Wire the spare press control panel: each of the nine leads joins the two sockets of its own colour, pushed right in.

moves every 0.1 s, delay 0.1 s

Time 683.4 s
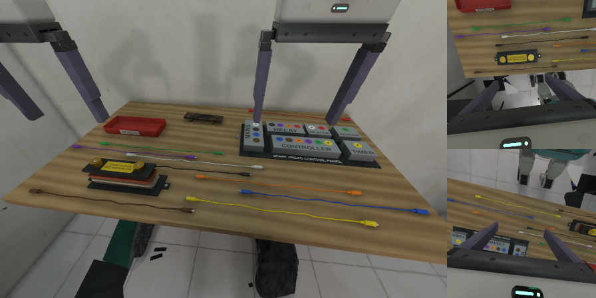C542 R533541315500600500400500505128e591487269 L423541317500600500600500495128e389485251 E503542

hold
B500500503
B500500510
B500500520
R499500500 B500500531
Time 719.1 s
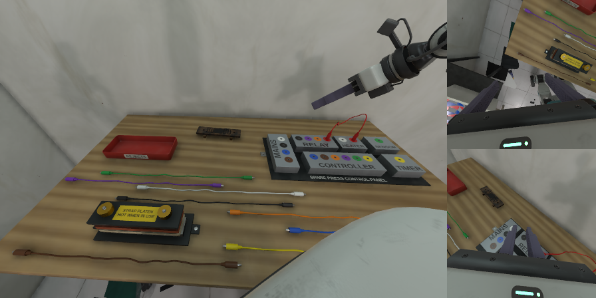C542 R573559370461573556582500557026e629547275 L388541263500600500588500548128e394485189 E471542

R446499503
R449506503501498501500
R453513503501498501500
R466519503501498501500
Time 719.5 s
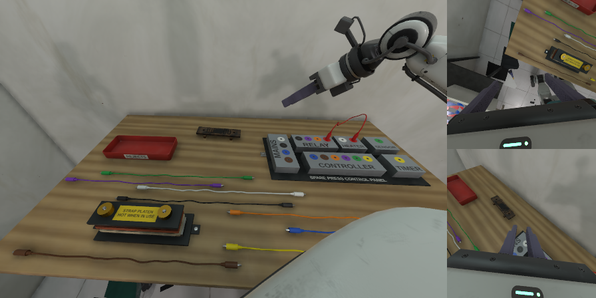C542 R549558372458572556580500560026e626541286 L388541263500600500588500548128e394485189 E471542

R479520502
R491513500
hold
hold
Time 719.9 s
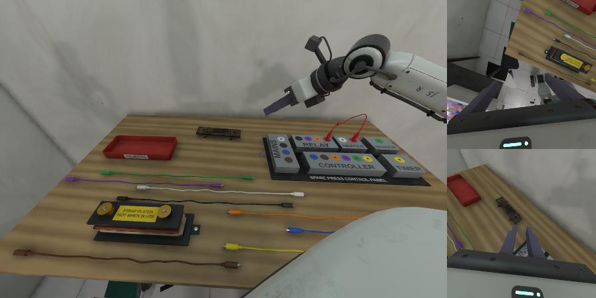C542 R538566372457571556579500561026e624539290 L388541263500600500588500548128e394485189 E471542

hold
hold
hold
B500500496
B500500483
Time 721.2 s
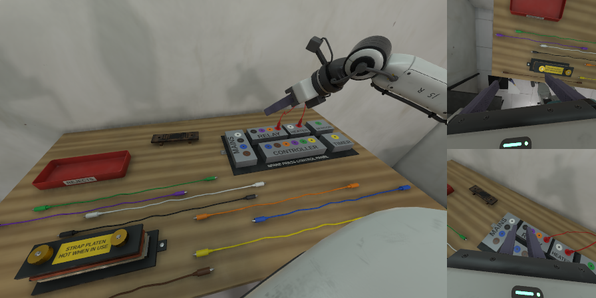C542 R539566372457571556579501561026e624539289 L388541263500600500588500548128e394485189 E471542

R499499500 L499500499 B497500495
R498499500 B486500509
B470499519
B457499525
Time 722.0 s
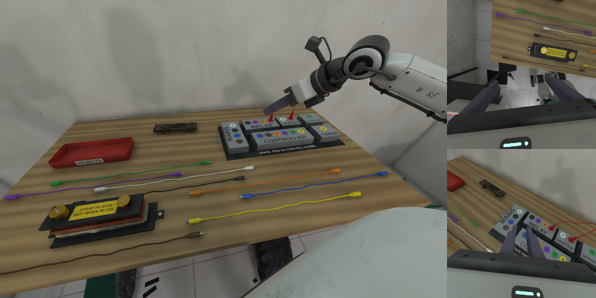C542 R538566373457571556579501561026e624539290 L388541263500600500588500548128e394485189 E471542

B474499515
R501502502 L500501503 B490499507
hold
R499501502
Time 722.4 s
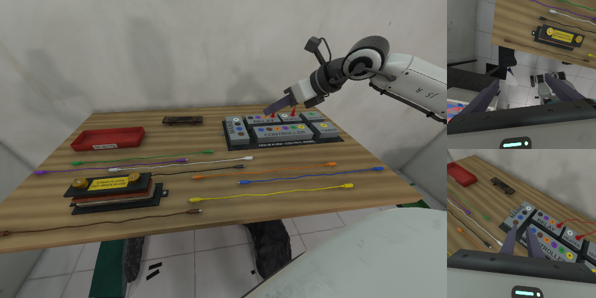C542 R538566373457571556579500561026e623539290 L388541263500600501588500548128e393485189 E471542

hold
hold
L500500500
hold
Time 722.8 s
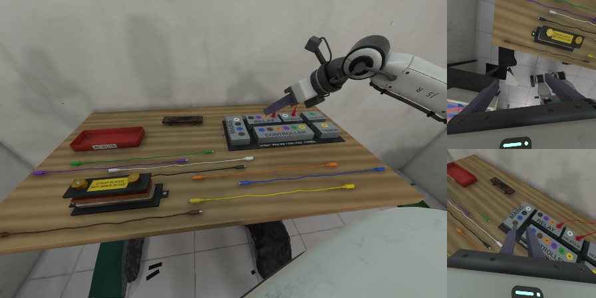C542 R538566373457571556579501561026e624539290 L388541263500600500588500548128e394485189 E471542

hold
hold
R490504499499498497504
R481509498498495493500
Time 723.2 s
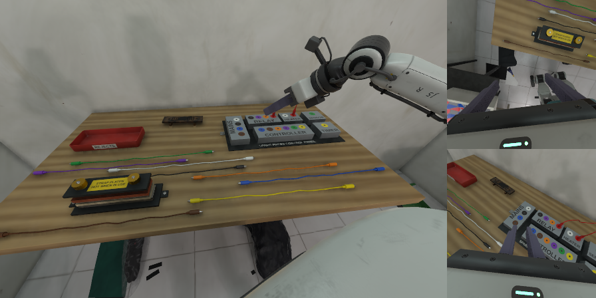C542 R538566373457571555579500561026e624539290 L388541263500600500588500548128e394485189 E471542

R478510498497493490500
R480509498496491487500
R481508498495490485500
R482507498495490485500
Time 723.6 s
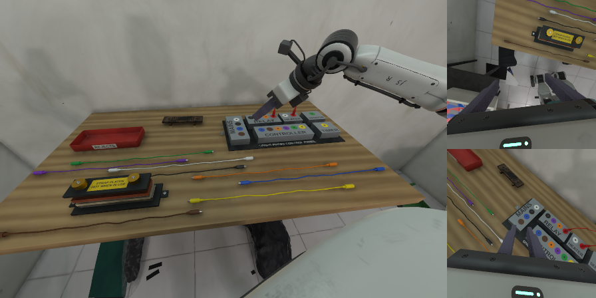C542 R529570372464581547570491570030e617534300 L388541263500600500588500548128e394485189 E471542

R482507497496490486500
R483508498496489485500
R483508498495489485500
R482508498495490486500
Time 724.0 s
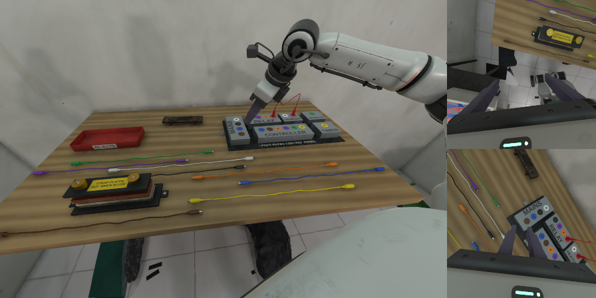C542 R521573371477591536554482582030e604528312 L388541263500600500588500548128e394485189 E471542

R482508498496490486500
R482508498496490485500e462486518
R482508498496490485500e460486516
R482507498496490485500
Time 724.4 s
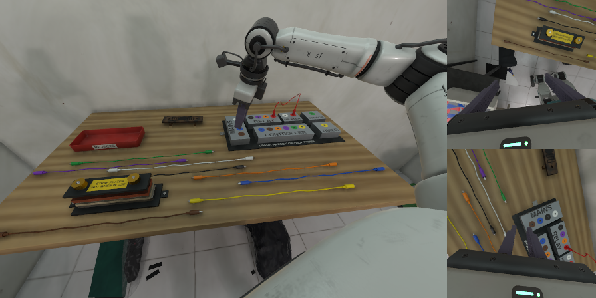C542 R513577370494596527536477590030e588522321 L388541263500600500588500548128e394485189 E471542

R483508497495490485500
R483508498495490486500
R483509498496489486500
R483509498496489486500
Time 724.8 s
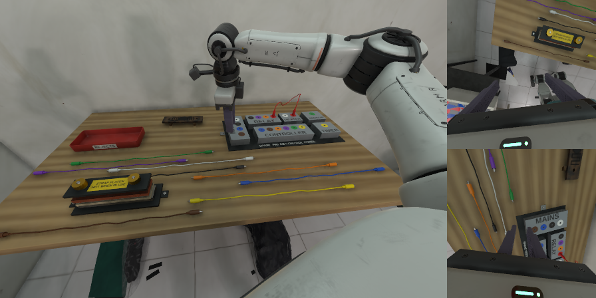C542 R505581369512597520516478596030e569519327 L388541263500600500588500548128e394485189 E471542

R483509498496490485500
R483510498496490485500
R483510499496490486500
R484511499496490486500
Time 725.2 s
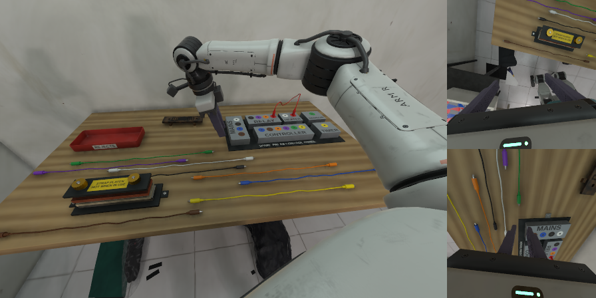C542 R498585368531594517496484599030e549519328 L388541263500600500588500548128e394485189 E471542

R485511498496489486500
R485512498496489485500
R485514499496490485500
R485516499497490487500
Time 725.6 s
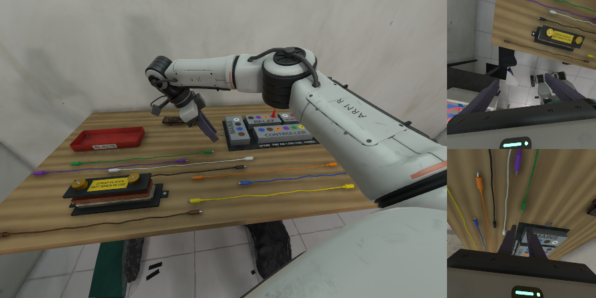C542 R491590367549586517478494597030e528524324 L388541263500600500588500548128e394485189 E471542

R485519499498493491500
R487520499499496495500
R492513499
hold
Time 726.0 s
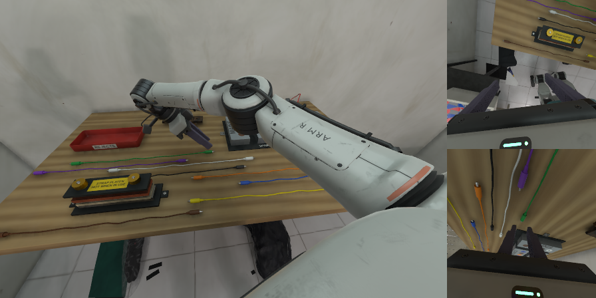C542 R485598366557580518469501595030e511534316 L388541263500600500588500548128e394485189 E471542

R500500501
hold
R500501500
R500507501
R500514501
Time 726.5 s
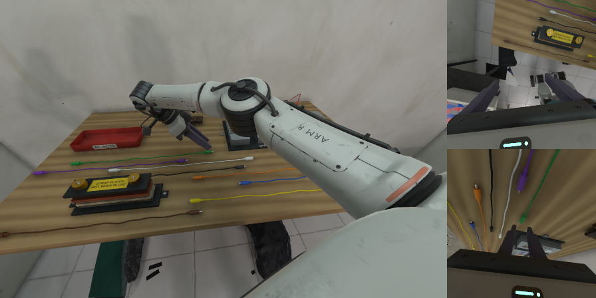C542 R485599366557580519468500595030e511534316 L388541263500600500588500548128e394485189 E471542

R499518501
R499518501
R499515501
R500510501
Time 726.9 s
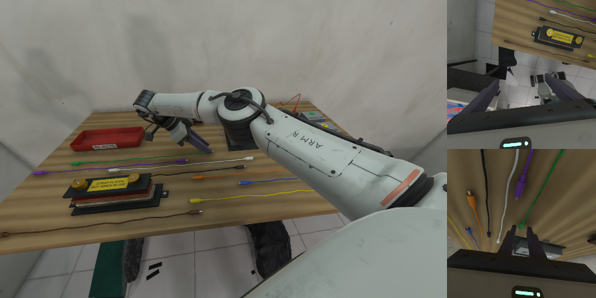C542 R484606367557580519469500595030e509539315 L388541263500600500588500548128e394485189 E471542

R500505500
R500502500
R500502500500500500470
hold
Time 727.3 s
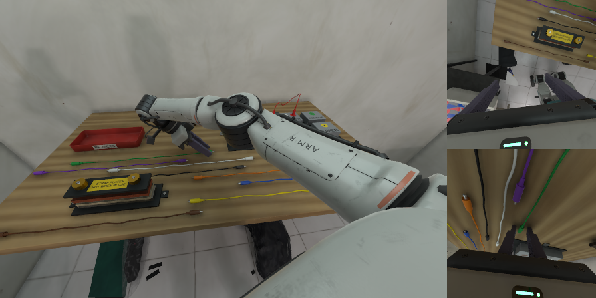C542 R485608367557580519469500595030e508541314 L388541263500600500588500548128e394485189 E471542

hold
hold
hold
hold
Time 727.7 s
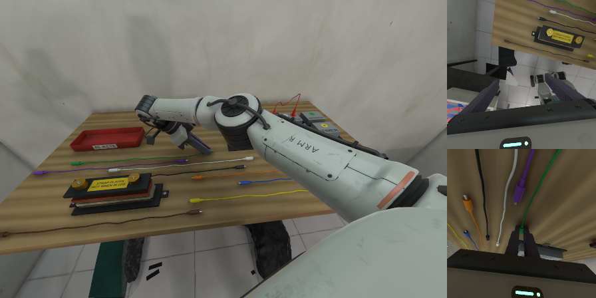C542 R484608367557580519469500595012e508541314 L388541263500600500588500548128e394485189 E471542

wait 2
R503491502500501501500
R507479504501501502500
R513469505502504506500
R518467505502507510500
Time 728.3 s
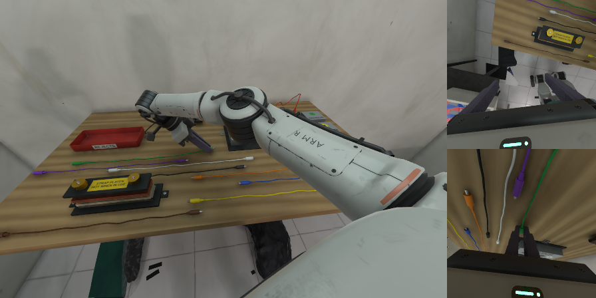C542 R486604367556580519469499595012e512537317 L388541263500600500588500548128e394485189 E471542

R522470507503508513500
R525477508504509514500
R527482508504510515500
R528486509504510516500
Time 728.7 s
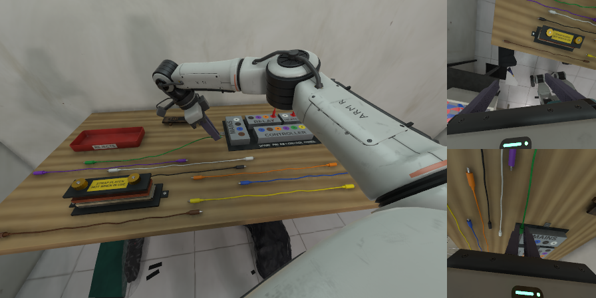C542 R495591371543589518481489598012e534524326 L388541263500600500588500548128e394485189 E471542

R529490510504509515500
R530493510504509515500
R531495510504510515500
R532496511504510515500
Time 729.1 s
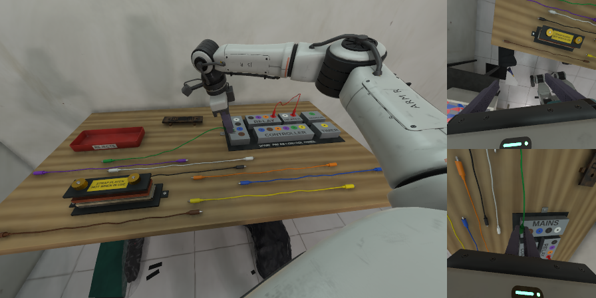C542 R508586375523595520499480598012e560521328 L388541263500600500588500548128e394485189 E471542

R531497511505509515500
R531498511505509515500
R532498510504509515500e547506482
R532497510504509515500e545508479
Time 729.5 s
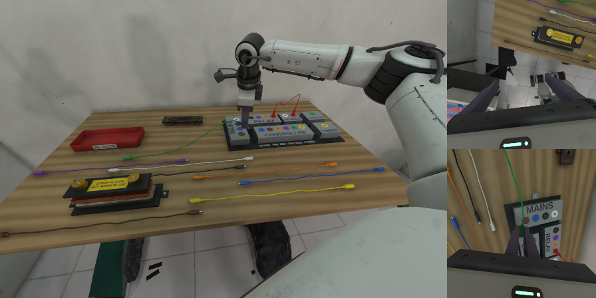C542 R522585380503597525519475595012e583524324 L388541263500600500588500548128e394485189 E471542

R531497511505509515500
R531498511505510514500
R531498511504510514500
R531498511505509515500
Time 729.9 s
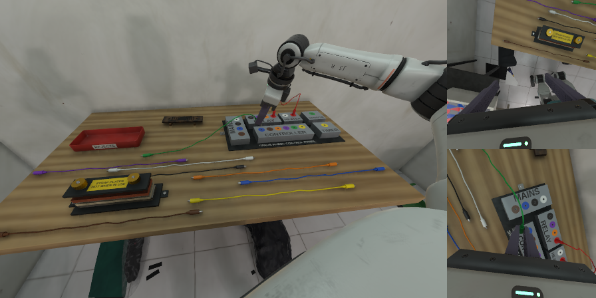C542 R536583384485594532538475589012e602528314 L388541263500600500588500548128e394485189 E471542

R532498510505509515500
R532498510505509515500
R531498510505509515500
R531498511505509515500
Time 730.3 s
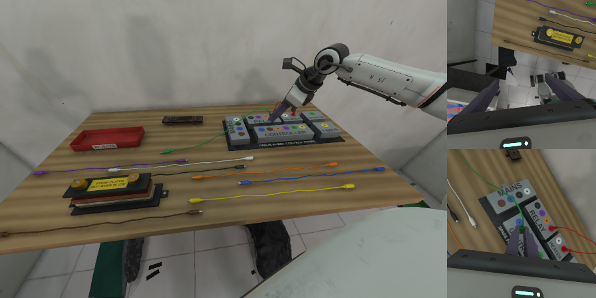C542 R550582389470586542556480581012e615535302 L388541263500600500588500548128e394485189 E471542

R531498511505509515500
R531498511505510516500
R531500510505510516500
R532502511505509515500
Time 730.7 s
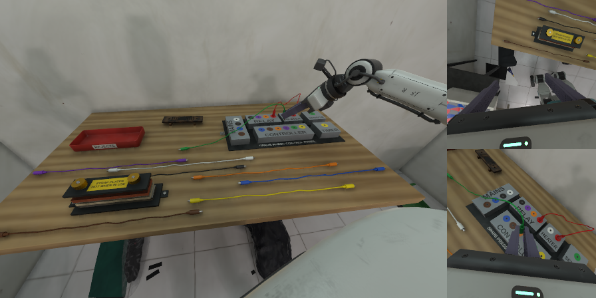C542 R563582394457573553570490570012e623539290 L388541263500600500588500548128e394485189 E471542

R532510511504507512500
R530518510503506509500
R520522507502504505500
R509522503e499504501
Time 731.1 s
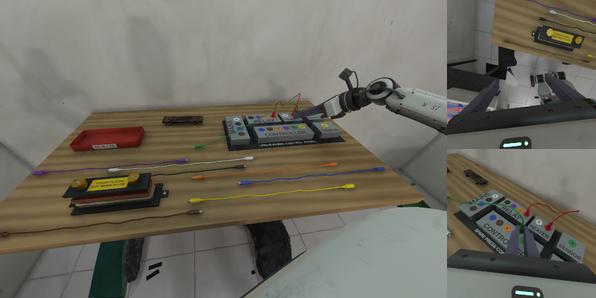C542 R577586399451561562579500561012e627541283 L388541263500600500588500548128e394485189 E471542

R502514501e499504501
R500504500500500500500
hold
hold
